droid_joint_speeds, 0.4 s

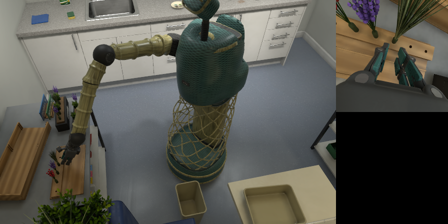R joints 112 5 10 75 106 29 -83, 984 -269 75, 42 -30 -85, -59 -81 0, 26. Torso joints 679. Base. Camera 1156 790 1463, -47 -47 -74, -69 72 -2

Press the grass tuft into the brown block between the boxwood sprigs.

[-0.14, 0.05, 0.04, -0.21, 0.02, 0.02, -0.12, 0.77, 0.000, 0.000, 0.000, 0.000]
